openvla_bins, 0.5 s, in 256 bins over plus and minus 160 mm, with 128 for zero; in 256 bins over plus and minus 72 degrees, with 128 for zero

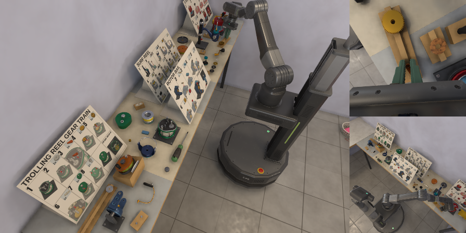R 421 -653 1821, -17 74 65, -70 -56 45, 10. Base. Camera 1822, 0 -64 -77

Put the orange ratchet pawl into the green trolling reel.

133 113 98 135 130 117 0 128 128 128
